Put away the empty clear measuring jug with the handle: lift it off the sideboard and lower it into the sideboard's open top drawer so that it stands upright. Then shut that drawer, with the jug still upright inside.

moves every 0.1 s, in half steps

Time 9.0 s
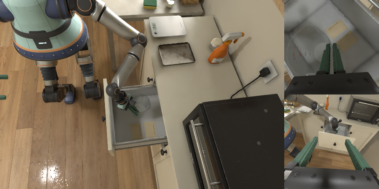C565 R378666330592533520523494403080e294693363 L507748336553583482459507409006e504685411

L500510500
L500510500
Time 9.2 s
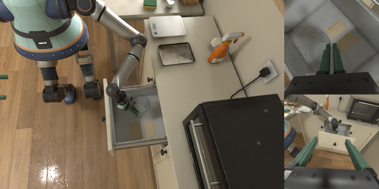C565 R378666330592533520523494403080e294693363 L507749336553583482459507409006e504685411

L500510500
L500510500
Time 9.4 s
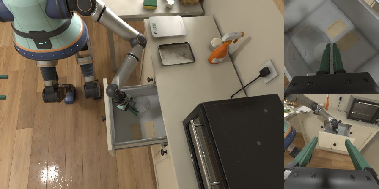C565 R378666330592533520523494403080e294693363 L507750336553583482459507409006e503686411

L500500500
hold
